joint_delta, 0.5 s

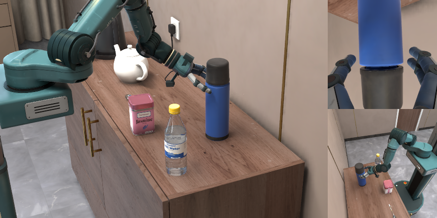R joints 39 -70 52 107 78 -50 -114, 602 -29 187, 70 -45 -55, 54 84 0, 80, tips 0 -48 123, 10 46 123, -10 46 123. Torso joints 777. Camera -95 -1437 899, 32 83 -45, 93 -38 -4

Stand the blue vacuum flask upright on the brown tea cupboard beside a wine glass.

R500538546450462515501474t500508501i500486500m500486500
